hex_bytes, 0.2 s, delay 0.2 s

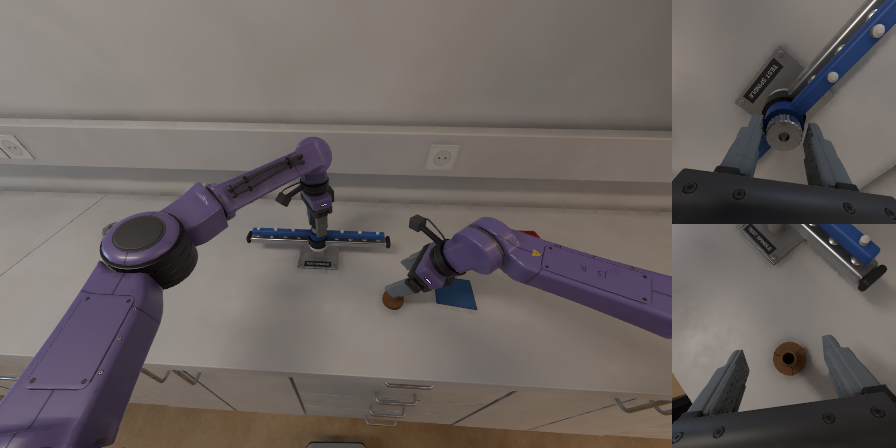R 151 465 328, -44 85 30, 57 0 82, 80. L -52 454 490, 0 100 0, -46 0 89, 45. Base. Camera 572, 0 67 74, 100 0 0

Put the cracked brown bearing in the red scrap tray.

8008008008008008002718007FC8057FE804256851800800800
